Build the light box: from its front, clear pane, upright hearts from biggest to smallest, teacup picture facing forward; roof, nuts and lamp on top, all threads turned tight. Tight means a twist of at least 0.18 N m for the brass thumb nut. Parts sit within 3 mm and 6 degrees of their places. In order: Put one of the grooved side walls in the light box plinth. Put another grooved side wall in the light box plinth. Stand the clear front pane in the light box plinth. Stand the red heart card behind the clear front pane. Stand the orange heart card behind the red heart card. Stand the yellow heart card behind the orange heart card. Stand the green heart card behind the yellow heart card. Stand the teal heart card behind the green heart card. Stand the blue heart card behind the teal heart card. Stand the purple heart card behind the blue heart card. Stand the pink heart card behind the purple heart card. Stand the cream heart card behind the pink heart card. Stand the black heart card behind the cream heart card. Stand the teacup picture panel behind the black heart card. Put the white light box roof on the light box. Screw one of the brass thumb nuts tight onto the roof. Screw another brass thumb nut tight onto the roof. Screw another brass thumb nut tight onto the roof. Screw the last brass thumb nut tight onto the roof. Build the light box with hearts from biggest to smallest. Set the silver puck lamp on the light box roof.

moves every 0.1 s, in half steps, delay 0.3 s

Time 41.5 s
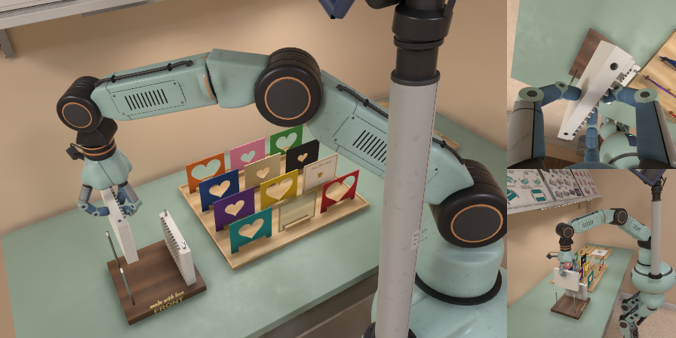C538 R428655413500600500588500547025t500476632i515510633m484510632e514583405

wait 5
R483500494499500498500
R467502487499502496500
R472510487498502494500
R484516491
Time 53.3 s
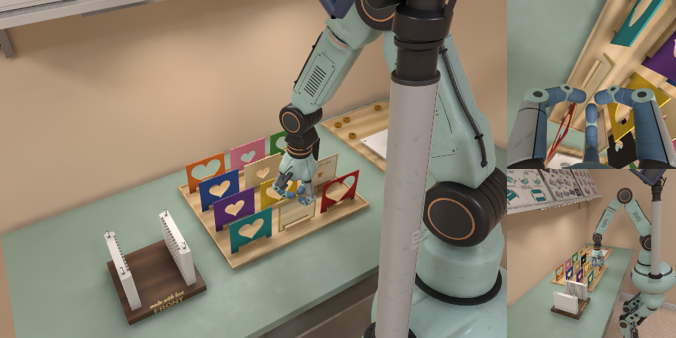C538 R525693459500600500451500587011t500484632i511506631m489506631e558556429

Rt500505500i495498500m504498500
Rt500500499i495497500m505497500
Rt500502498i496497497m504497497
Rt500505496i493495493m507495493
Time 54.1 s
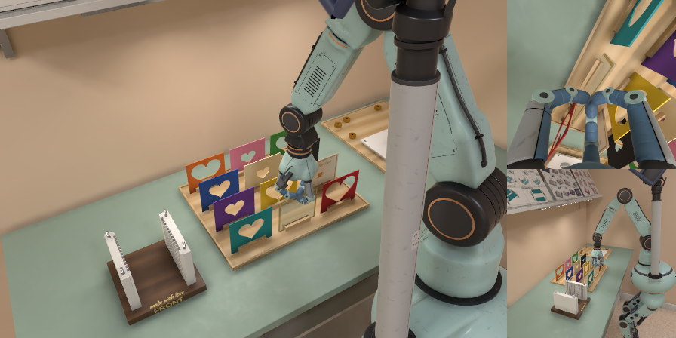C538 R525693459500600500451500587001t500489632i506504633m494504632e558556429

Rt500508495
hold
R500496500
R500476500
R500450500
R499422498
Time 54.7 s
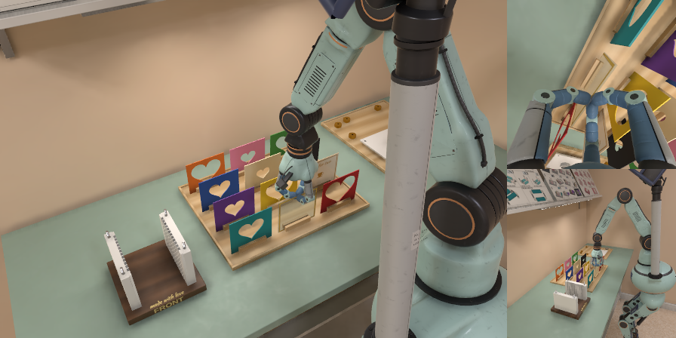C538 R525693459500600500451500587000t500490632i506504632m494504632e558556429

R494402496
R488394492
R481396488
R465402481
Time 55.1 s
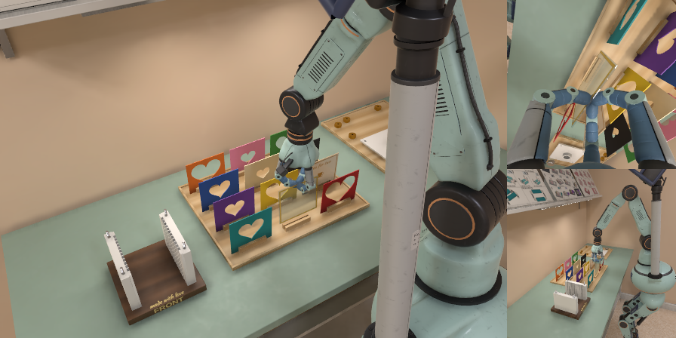C538 R525680458500600500451500587000t500490632i506504632m494504632e563551423

R451410471500502500500
R435432458
R422454450500500500500
R412478445501500502500
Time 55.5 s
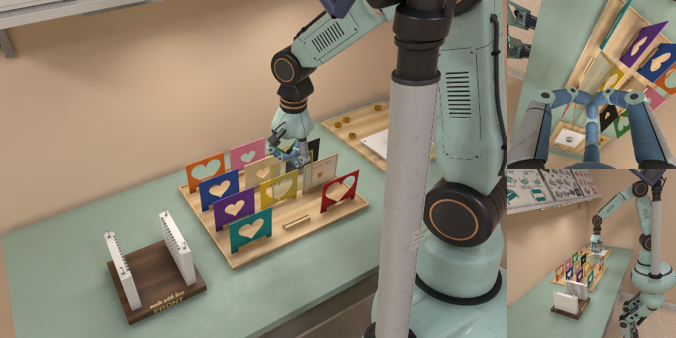C538 R517656454500600501452499587000t500490632i506504632m494504632e574544410

R408498442501500502500
R408508442501500502500
R406510441
R406510441501500502500
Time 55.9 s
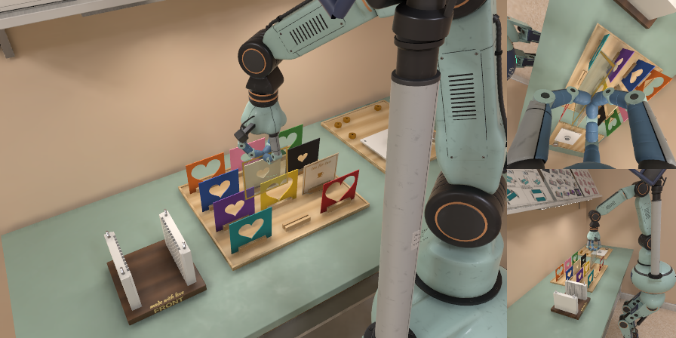C538 R502649444499600502452498588000t500490632i506504632m494504632e571545409

R408512440
R408512442501500504500
R409510444
R408506442
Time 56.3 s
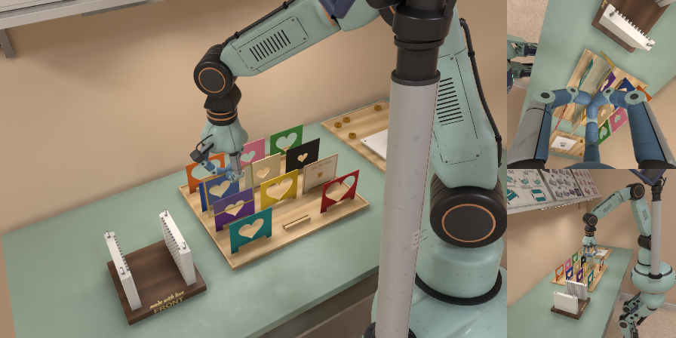C538 R479652430500600503452497588000t500490632i506504632m494504632e554550410

R408504442501502502500
R408504440
R410502442501500504500
R428502454
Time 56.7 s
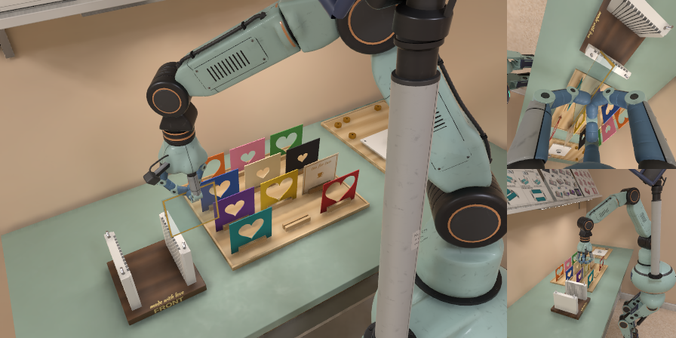C538 R462653419499600504452496588000t500490632i506504632m494504632e543555408

R444500465
R470500483
R492500495
hold
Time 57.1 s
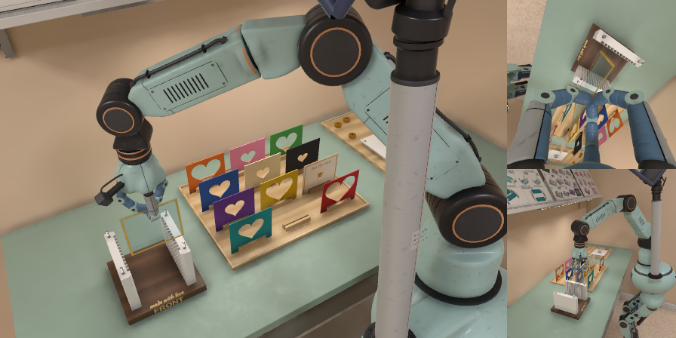C538 R444653408498600505453495588000t500490632i506504632m494504632e529565403

hold
hold
hold
R500500500
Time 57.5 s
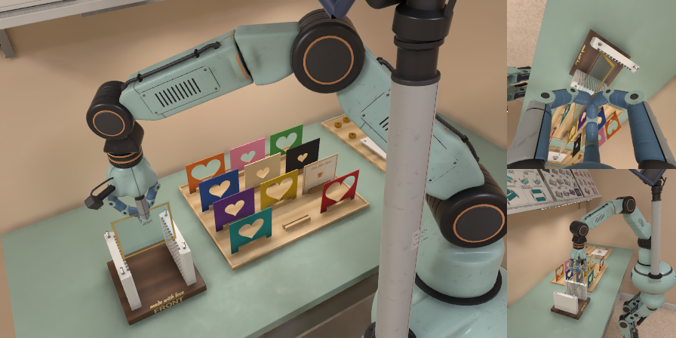C538 R442653406497600505452495588000t500490632i506504632m494504632e527567402

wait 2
R497518497506500493500
R494536496508500488500
R494536496505500492500
R499524498
R502514499
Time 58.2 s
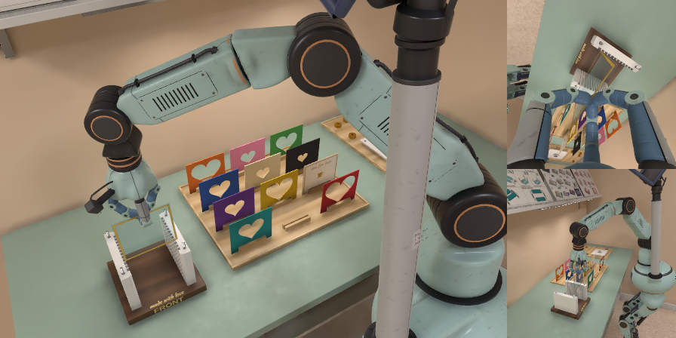C538 R441657406501600508452494588000t500490632i506504632m494504632e523570400

R500510500
R496510500
R493508498
R495508498
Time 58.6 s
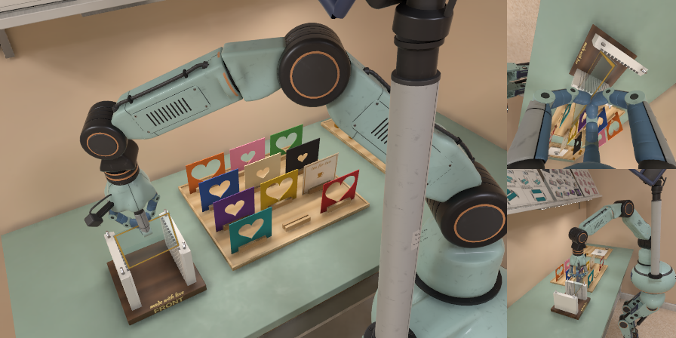C538 R441661406503600509452494588000t500490632i506504632m494504632e522572400

R500512500
R505524502497500503500
R510534505496500508500
R510548505496500508500
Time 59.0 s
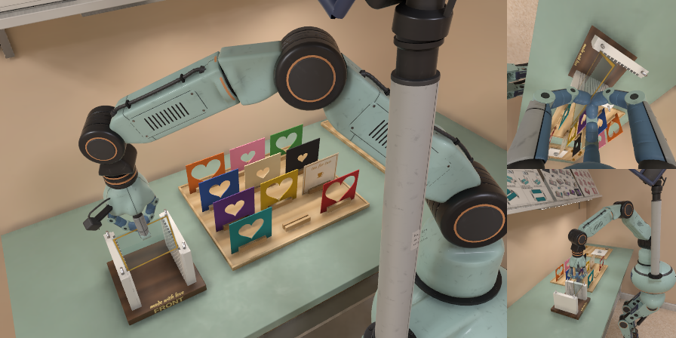C538 R440663405503600509452494588000t500490632i506504632m494504632e521573400

R508560504496500508500
R503566501
R500562500
R500550500
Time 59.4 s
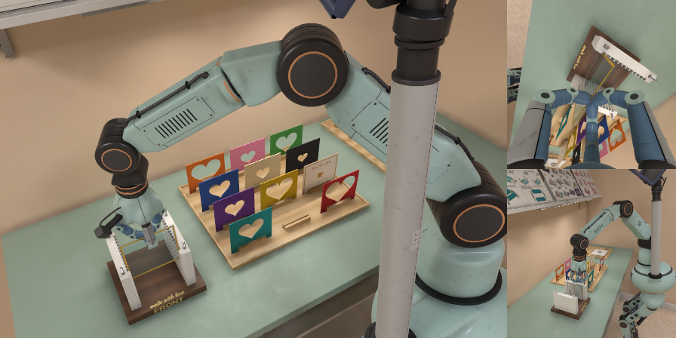C538 R442671406498600506452494588000t500490632i506504632m494504632e521572401

R500534500
R502520499
R500510500
hold
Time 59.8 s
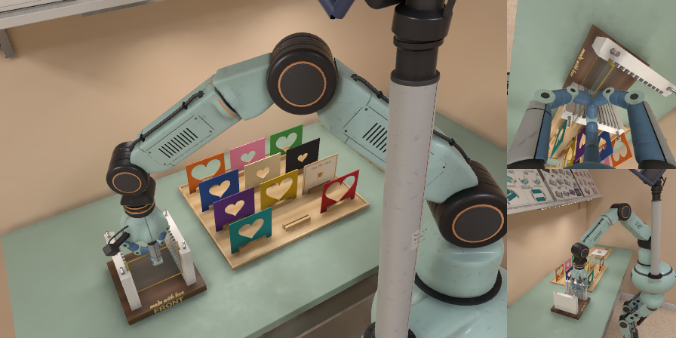C538 R442684406497600506453494588000t500490632i506504632m494504632e518577402

hold
hold
Rt500504497i495496496m505497496
R500494500t500501500i499500500m501500500
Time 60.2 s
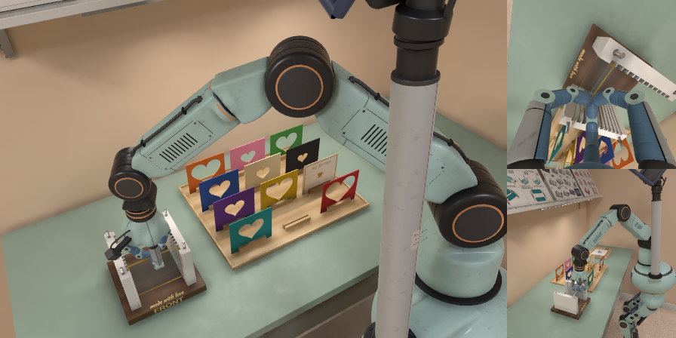C538 R442686406497600506453493588000t500490632i506504632m494504632e517578402

R503474501t500498500i502501500m498501500
R508452504t500495500i504502500m496502500
R527440516t500489501i510505500m490505500
R552440530t500483501i514507500m486507500
R572454544497500499500t500489500
R585472552i508504500
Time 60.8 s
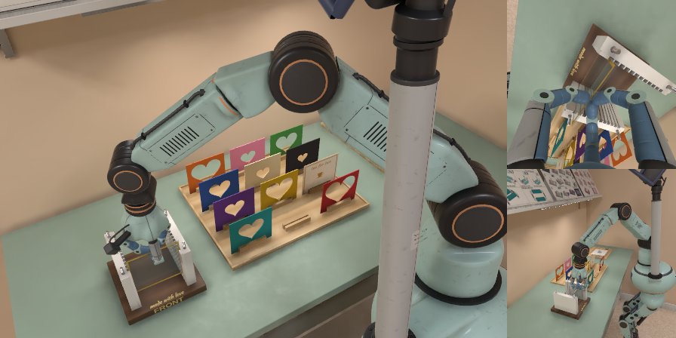C538 R443680407497600506452493588004t500488633i508505633m492505632e520575402

R592490558t500500499
R591504556
R594510557499500496500
R593512555
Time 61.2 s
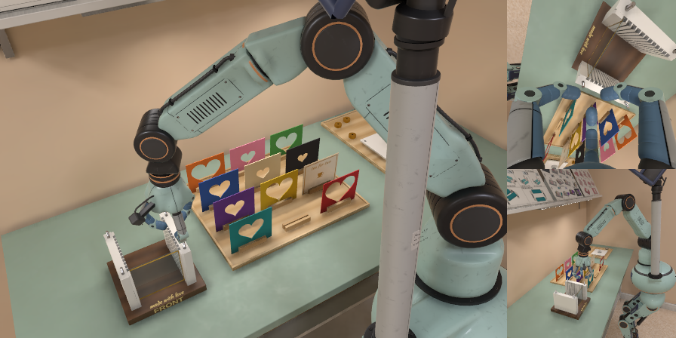C538 R460670417496600505452494588033t500474633i521512633m479512632e536560408

R591512556
R591512556499500498500
R591512556
R591512556499498498500
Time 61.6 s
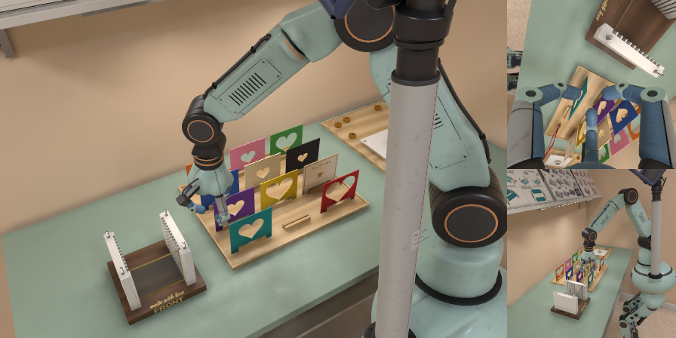C538 R480672429497600504452496588034t500474632i522513633m479512632e548554412

R593514555
R593514555499500498500
R591512556499500496500
R591512556
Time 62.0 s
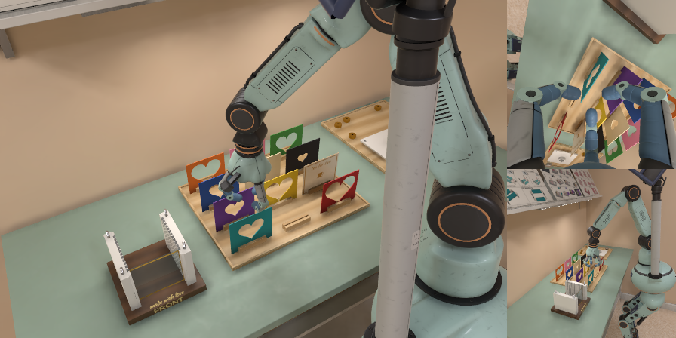C538 R500675441498600502451497587034t500474632i522513633m479512632e558550416

R593514555
R594514557
R596514556499500498500
R593514555
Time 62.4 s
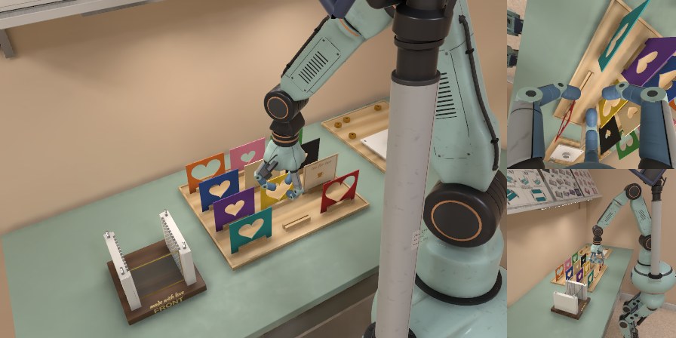C538 R520678453499600501451498587034t500474632i522513633m479512632e566549419

R592514558
R588512555500498496500
R577510546
R557508534
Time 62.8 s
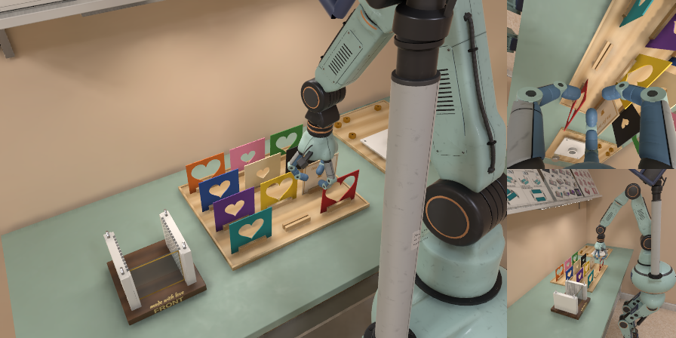C538 R541681465498600500451499587034t500474632i522513633m479512632e571549423

R528506519
hold
hold
hold
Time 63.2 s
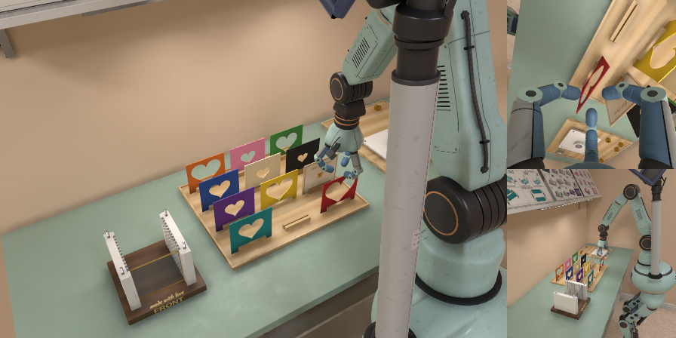C538 R555683473500600500451500587034t500474632i522513633m479512632e574550427

hold
hold
hold
R498514507498502501500t500506500i495497500m504498500
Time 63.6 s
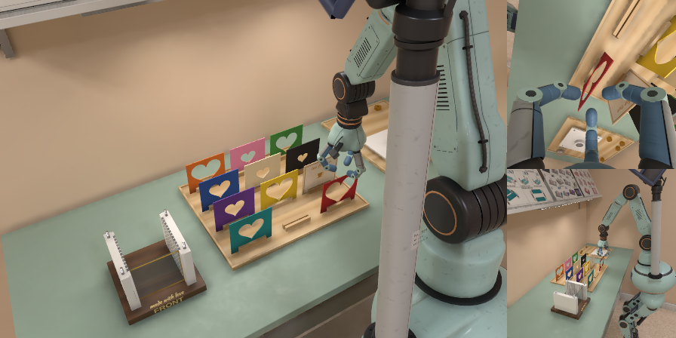C538 R556683474500600501451500587034t500474632i522513633m479512632e574550427

R496526512
R495530510t500506500m504498500
R497528503t500499500i499499499m501500500
R500528500t500501499i496498498m503498498
R500524500t500501500i499499500m502499500
